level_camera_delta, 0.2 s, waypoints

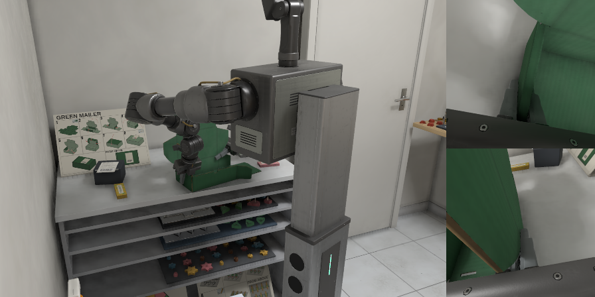R -37 661 1697, -78 40 -49, -54 -2 84, 3. L -178 703 1521, -23 91 33, 83 0 56, 10. Base. Camera 728, 0 34 94, 100 1 0

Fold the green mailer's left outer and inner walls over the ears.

R500513499500501497497 L506498509502501501516 B500500500
